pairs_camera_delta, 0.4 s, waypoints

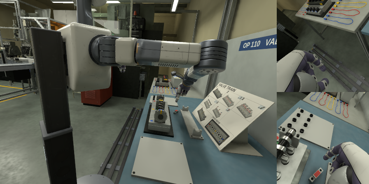R 276 45 901, -27 90 33, 28 -25 93, 56, tips 15 -2 124, 15 95 126, 7 43 74, -10 40 66, -21 39 59. L -175 -212 1286, -7 96 28, -52 20 -83, 0, tips 16 -48 121, 21 -80 125, 6 -43 74, -10 -40 66, -22 -39 59. Base. Camera 1270, 7 -96 -28

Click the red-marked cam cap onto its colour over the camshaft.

R: position x=+22 y=+49 z=+53 rotation rx=-0.4 ry=+20.5 rz=+7.9 grip=+1 thumb thumb_x=+0 thumb_y=-1 thumb_z=+0 index index_x=+0 index_y=+1 index_z=+0 middle middle_x=+0 middle_y=+0 middle_z=+0 ring ring_x=+0 ring_y=+0 ring_z=+0 little little_x=+0 little_y=+0 little_z=+0 | L: position x=+0 y=+0 z=+0 thumb thumb_x=+0 thumb_y=+0 thumb_z=+0 index index_x=+0 index_y=+0 index_z=+0 middle middle_x=+0 middle_y=+0 middle_z=+0 ring ring_x=+0 ring_y=+0 ring_z=+0 little little_x=+0 little_y=+0 little_z=+0 | base forward=+0 left=+0 turn_left=+0.0
